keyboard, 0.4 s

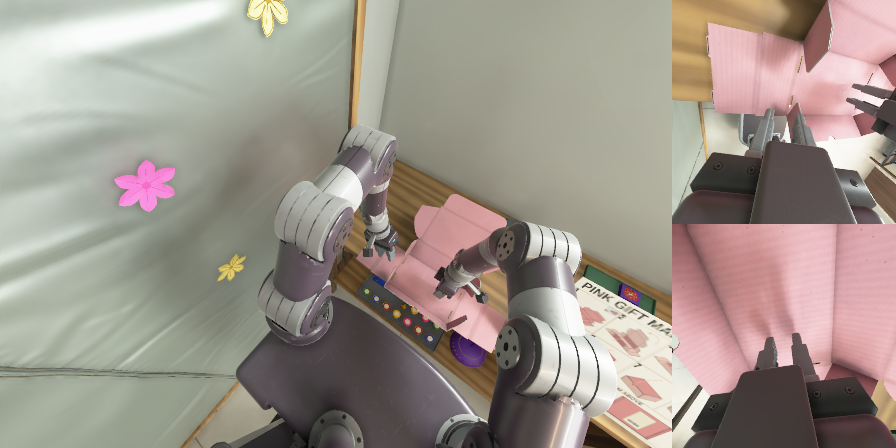R 356 839 285, 0 100 0, 62 0 79, 24. L 171 770 389, 31 94 -15, 74 -34 -59, 29. Base. Head 39 56. Camera 1632, 0 83 55, 100 0 0

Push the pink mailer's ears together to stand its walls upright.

R> d9 r4 s5 x24 L> d40 r8 s2 i7 j15 z27
